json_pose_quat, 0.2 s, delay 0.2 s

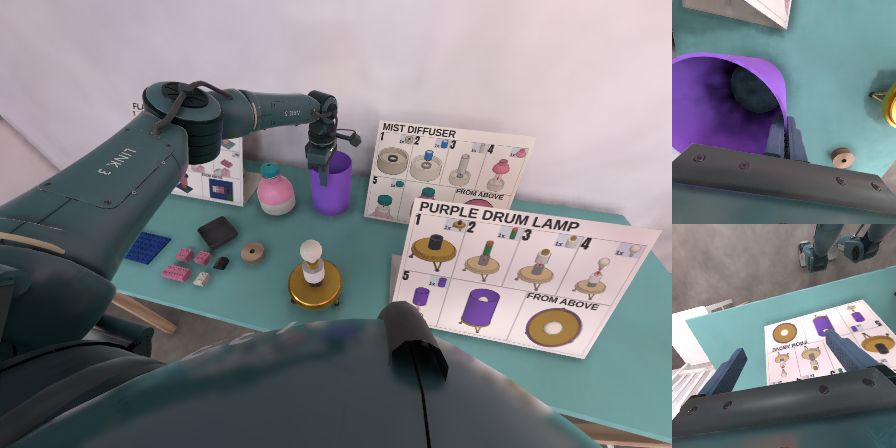R 274 -370 355, 0 0 -100, 0 100 0, 110. L 626 187 146, 0 0 -100, -100 4 0, 3. Base. Head 14 49. Camera 105 19 573, 64 16 -75, 25 -97 0
{"right": {"position": [0.274, -0.370, 0.355], "rotation": [0.000, 0.000, -1.000, 0.000], "gripper": 0.110}, "left": {"position": [0.626, 0.187, 0.146], "rotation": [0.001, -0.693, 0.721, 0.000], "gripper": 0.003}, "base": [0.000, 0.000, 0.000], "head": [0.248, 0.849]}

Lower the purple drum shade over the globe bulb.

{"right": {"position": [0.273, -0.370, 0.355]}, "left": {"position": [0.596, 0.178, 0.212], "rotation": [0.003, -0.735, 0.678, 0.001], "gripper": 0.000}}
